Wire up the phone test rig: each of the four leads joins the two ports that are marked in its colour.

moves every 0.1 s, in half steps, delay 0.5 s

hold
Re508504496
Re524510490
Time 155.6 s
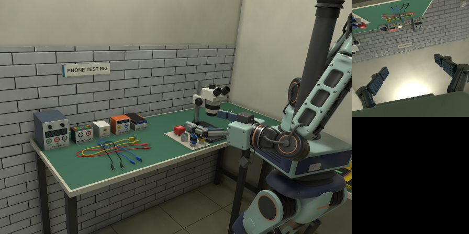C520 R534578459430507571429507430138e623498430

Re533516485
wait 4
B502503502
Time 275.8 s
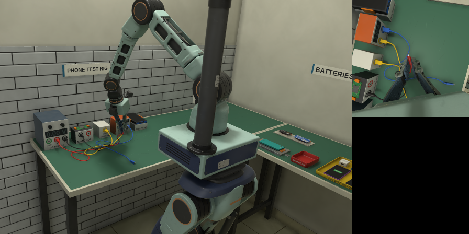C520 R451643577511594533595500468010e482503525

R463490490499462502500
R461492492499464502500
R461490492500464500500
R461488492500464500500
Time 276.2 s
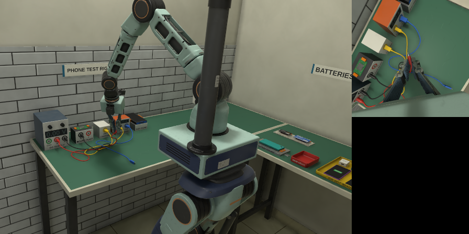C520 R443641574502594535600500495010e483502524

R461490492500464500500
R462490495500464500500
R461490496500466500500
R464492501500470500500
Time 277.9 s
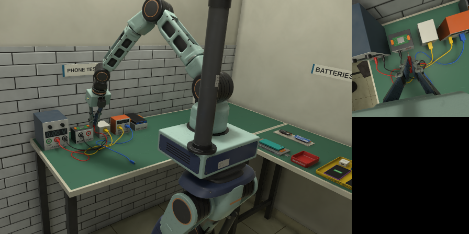C520 R418635573478594527578500563010e489504536

R495556506
R493564507500498500500
R493556507
R492538511e483532510
R489524515e492526514
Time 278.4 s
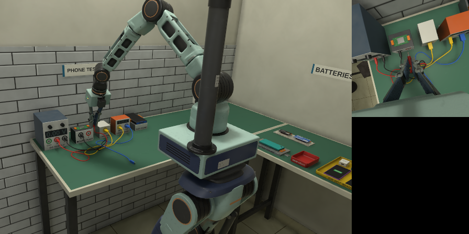C520 R418635573478594527578500563010e488505537

R491508513e499516512
R491502509e500508507
R491498509502500501500e501506506
R491498513e499506504
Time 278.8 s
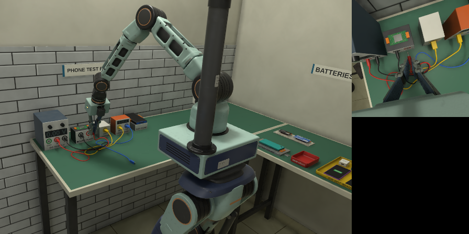C520 R417648575479594527577500564010e482514539

Re500504503
hold
hold
hold
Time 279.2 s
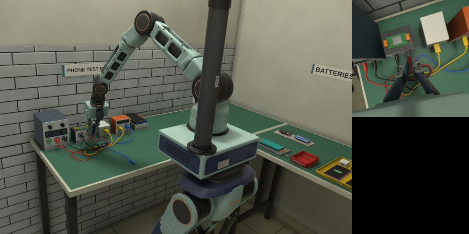C520 R415650577478594527577500564010e482517541

R495498506
R493498510502500501500
R491496513
R489496515502500504500
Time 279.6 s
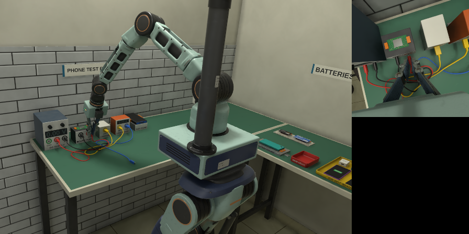C520 R414650578478594527577500564010e482517541

R488496516
R488496516
R489494515
R489494515
R488494516505500504500
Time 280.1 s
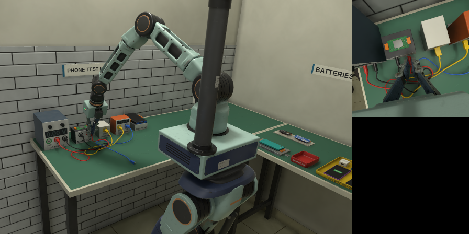C520 R413650579479594527577500564010e483518543

hold
hold
hold
R487494518
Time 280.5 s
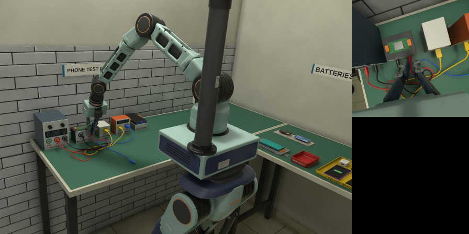C520 R412650580478594526577500564010e483519543

hold
R488494516
R492496511503500502500
R496498505502500501500
R500500500
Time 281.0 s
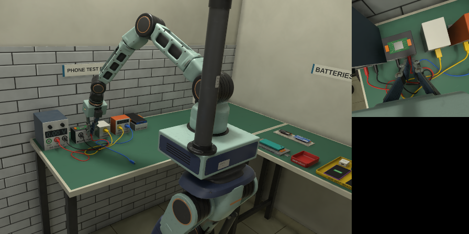C520 R412650580479594527577500564010e483519543

R502502497500500500500
R504502495
hold
hold
R500500500500500500500
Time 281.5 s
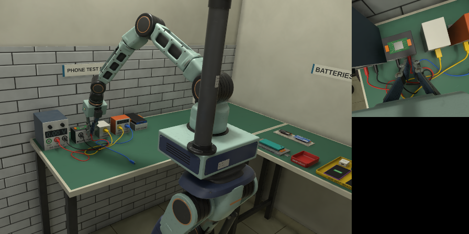C520 R412650580478594527577500563010e482518543

hold
hold
hold
R501500498500500500511
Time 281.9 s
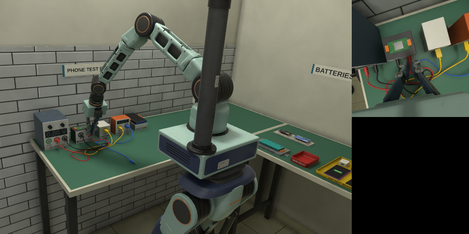C520 R412650580478594527577500563010e482518542

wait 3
R504490495498504499500
R514468483496512495500
R523454475497520493500
R525460476496528492500
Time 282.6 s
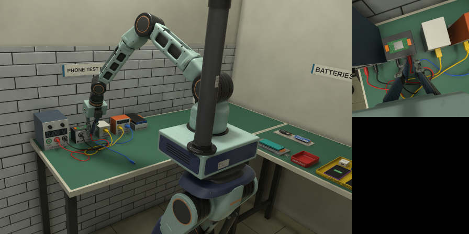C520 R413650580478594527577500563021e482518542

R524474478495536489500
R520486482495538489500
R518490481497538490500
R519494484497536490500
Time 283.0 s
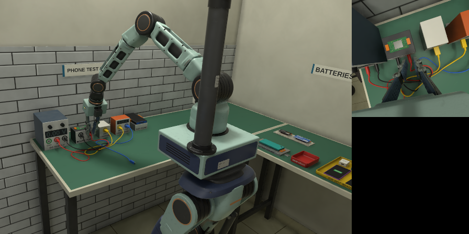C520 R415646578482595527581499559021e484513539

R518496486497536490500
R518500486500536490500
R518500486500536490500
R516500484500536490500e485518497
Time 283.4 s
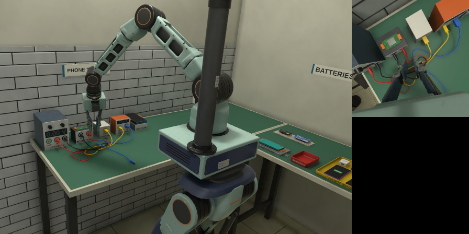C520 R420641573496596527593494536021e482511535

R519502487500536490500
R518502488500536490500
R518500486501536491500
R518500486503536490500
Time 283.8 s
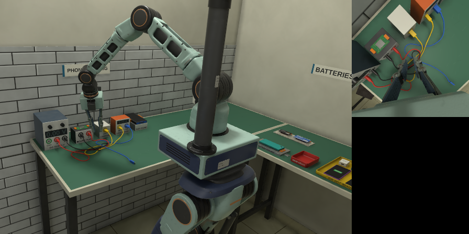C520 R424640569510596525599488509021e478513532

R519500487503538490500
R518502486503536490500
R519502487503536490500
R519502487503536490500
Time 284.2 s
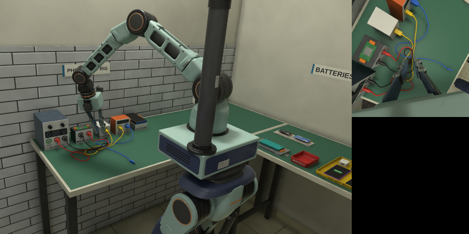C520 R428640566523595520596480481021e475517531

R519502487505536489500
R521500485505536489500
R521502485505536489500
R521502488505536489500
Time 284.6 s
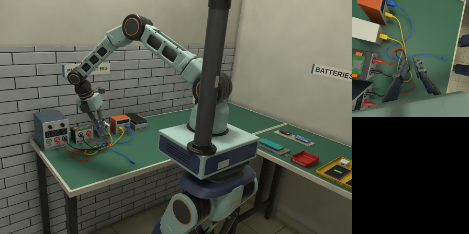C520 R432640563536592514586474455021e471521530

R522502486504536488500
R522500486505534489500
R522502486507534487500
R521502485507536487500e497520510
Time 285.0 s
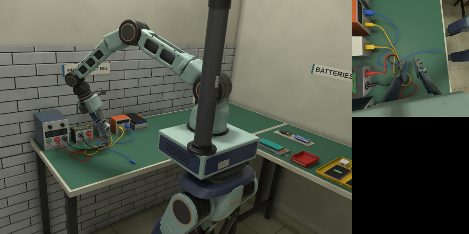C520 R436640560546589506568470433021e469526529

R522502486507536487500e501518513
R524502488507536487500
R523502485507534487500
R523500485507534487500
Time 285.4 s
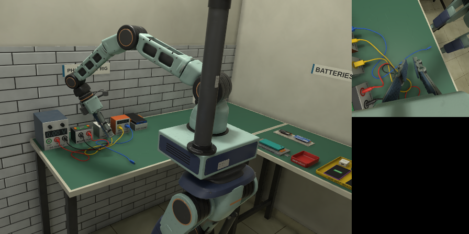C520 R441640557554584497545468416021e467530530

R525500486508534486500
R527502487508534486500
R525502486507534487500
R526500484506534485500
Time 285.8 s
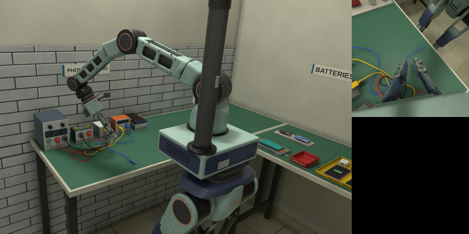C520 R446641554559579485517470406021e467533532

R526502484506534485500
R526502484506534485500
R526502484506534485500e502502501
R529502484507534483500e493504490
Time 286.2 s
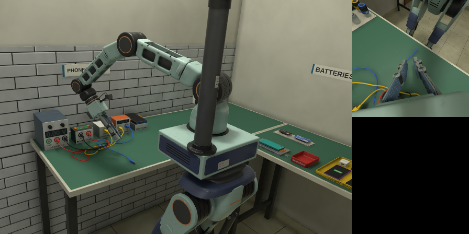C520 R451641551562574474489475404021e468535534

R528504481507534483500e487506483
R527504483506532485500e489506485
R528506485506530485500e491508489
R524508488505524486500e491510489
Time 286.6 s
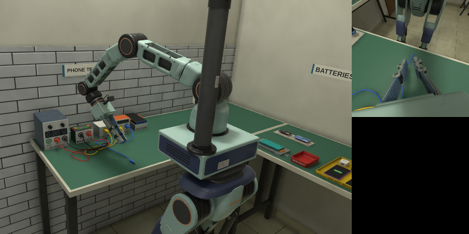C520 R457641547562569461462483409021e468536535

R518510488503518490500e490514490
R513512492502514494500e488516489
R508512496501508496500e491516491
R503508500e494510491
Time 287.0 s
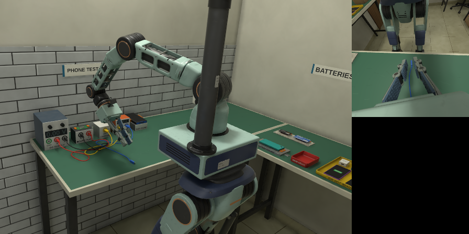C520 R463642544558564449439493421021e466538532

Re493508490
hold
Re494506491
hold
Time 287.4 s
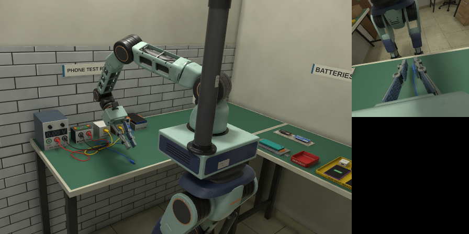C520 R467644542555561443429500430021e464541530

hold
hold
R504528495500498500500
R504556491500496500500
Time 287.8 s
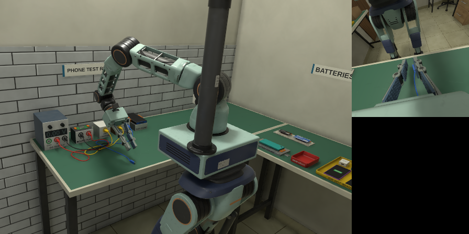C520 R467645542556560443428500430021e463542528

R503562492500496500500
R501554498
R501540498
R500526500
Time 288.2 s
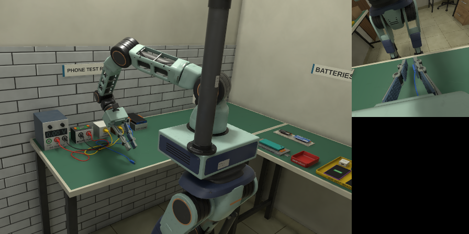C520 R467645542556560443428500430021e462544528

R500514500
R499506502
hold
R500506500
